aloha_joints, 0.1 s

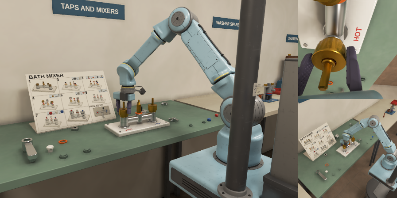R joints -5 36 19 101 -30 53 -94, 552 161 105, 0 0 -100, -93 -37 0, 54. Torso joints 531. Base. Camera -388 697 397, 80 -56 -21, -57 -82 1
[-0.084, 0.637, 0.332, 1.758, -0.516, 0.928, -1.643, 0.75, 0.531, 0.000, 0.000, 0.000]

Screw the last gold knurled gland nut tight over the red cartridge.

[0.010, 0.662, 0.444, 1.744, -0.615, 0.950, -2.040, 0.75, 0.531, 0.000, 0.000, 0.000]
